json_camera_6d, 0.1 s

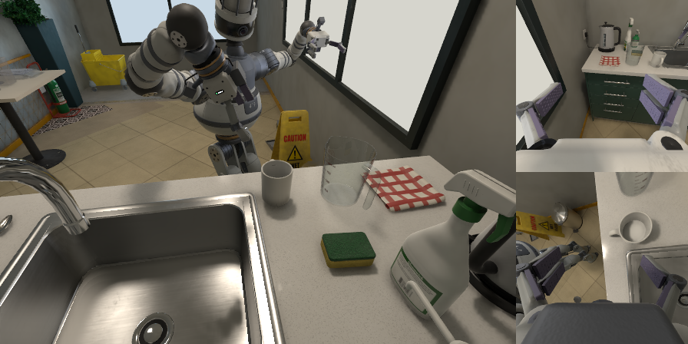R -27 -126 603, 40 52 75, 4 81 -58, 120. L 293 -487 1028, 28 75 -60, -96 18 -22, 120. Camera 1376, -1 -80 -60
{"right": {"position": [-0.027, -0.126, 0.603], "rotation": [0.914, -0.264, -0.307, 0.040, 0.813, -0.582], "gripper": 0.120}, "left": {"position": [0.293, -0.487, 1.028], "rotation": [0.061, -0.638, -0.767, -0.958, 0.178, -0.225], "gripper": 0.120}}

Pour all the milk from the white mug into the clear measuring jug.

{"right": {"position": [-0.028, -0.120, 0.611], "rotation": [0.890, -0.340, -0.303, 0.067, 0.756, -0.651], "gripper": 0.080}, "left": {"position": [0.293, -0.487, 1.028], "rotation": [0.061, -0.639, -0.767, -0.958, 0.178, -0.225], "gripper": 0.120}}
